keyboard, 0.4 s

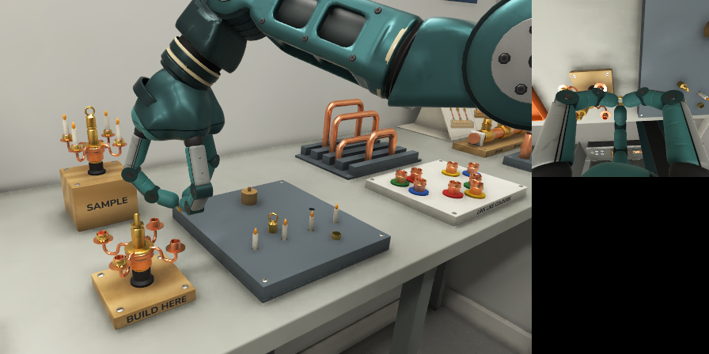R -91 212 441, 1 100 0, 100 -1 4, 9, tips 0 -13 137, 11 6 136, -11 6 136. Camera 286, 1 36 93, 100 -4 0

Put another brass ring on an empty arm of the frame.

> a27 s9 q2 x9
